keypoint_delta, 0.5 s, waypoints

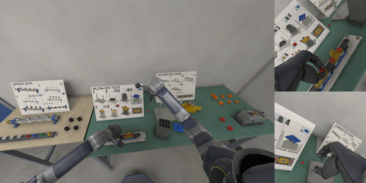R 105 499 475, 0 100 0, 22 0 97, 26, tips 15 26 124, 24 67 126, 6 67 125, -10 41 66, -22 39 59. L -138 665 267, 0 100 1, -30 1 -95, 8, tips 15 -35 125, 23 -57 126, 6 -60 126, -10 -43 56, -22 -42 51. Base. Camera 736, 0 68 74, 100 0 0

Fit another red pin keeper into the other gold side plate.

R500500500499500496501500504t500500500i500500500m500500500r500500500l500500500 L501507500502499508497499493t501491498i499504499m500505498r500500500l501501501 B500500500
